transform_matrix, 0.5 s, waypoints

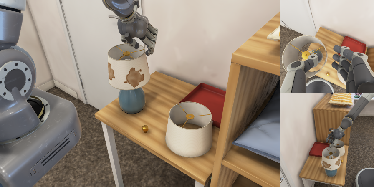R 667 69 354, 53 6 -84, 20 -98 5, 34, tips 0 -30 176, 30 27 178, 0 28 178, -30 27 178. Camera -105 -438 786, 66 46 -59, 53 -85 -7
matrix: 0.823 0.201 0.532 0.667 0.199 -0.978 0.062 0.069 0.532 0.055 -0.845 0.354; gripper: 0.034; thumb: 0.000 -0.030 0.176; index: 0.030 0.027 0.178; middle: 0.000 0.028 0.178; ring: -0.030 0.027 0.178

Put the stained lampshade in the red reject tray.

matrix: 0.822 0.202 0.532 0.667 0.200 -0.978 0.062 0.068 0.532 0.055 -0.845 0.301; gripper: 0.015; thumb: 0.000 -0.016 0.172; index: 0.030 0.020 0.177; middle: 0.000 0.019 0.177; ring: -0.030 0.020 0.177
